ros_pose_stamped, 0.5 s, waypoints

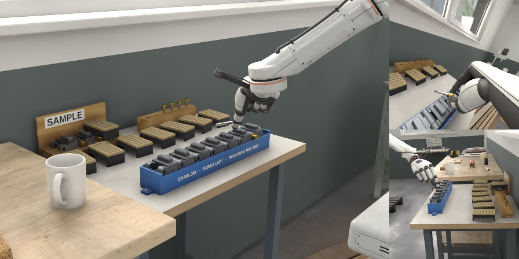R 604 61 118, 44 -14 -89, 40 -85 33, 1, tips 21 49 177, 23 79 178, 9 64 89, -14 61 80, -31 59 73. Base. Camera -209 1168 538, 63 -71 -32, -74 -67 2
pose: {position: {x: 0.6039, y: 0.0609, z: 0.1180}, orientation: {x: 0.942, y: 0.240, z: 0.201, w: 0.125}}
gripper: {position: 0.0010}
thumb: {thumb_x: 0.0213, thumb_y: 0.0495, thumb_z: 0.1765}
index: {index_x: 0.0228, index_y: 0.0794, index_z: 0.1784}
middle: {middle_x: 0.0089, middle_y: 0.0642, middle_z: 0.0892}
ring: {ring_x: -0.0142, ring_y: 0.0614, ring_z: 0.0798}
little: {little_x: -0.0310, little_y: 0.0592, little_z: 0.0726}
base: {forward: 0.0000, left: 0.0000, turn_left: 0.000}

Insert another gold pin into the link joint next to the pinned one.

pose: {position: {x: 0.5003, y: 0.0633, z: 0.0909}, orientation: {x: 0.952, y: 0.016, z: 0.307, w: 0.005}}
gripper: {position: 0.0001}
thumb: {thumb_x: 0.0225, thumb_y: 0.0598, thumb_z: 0.1737}
index: {index_x: 0.0247, index_y: 0.0699, index_z: 0.1751}
middle: {middle_x: 0.0088, middle_y: 0.0641, middle_z: 0.0890}
ring: {ring_x: -0.0144, ring_y: 0.0618, ring_z: 0.0794}
little: {little_x: -0.0305, little_y: 0.0592, little_z: 0.0726}
base: {forward: 0.0001, left: 0.0000, turn_left: 0.000}
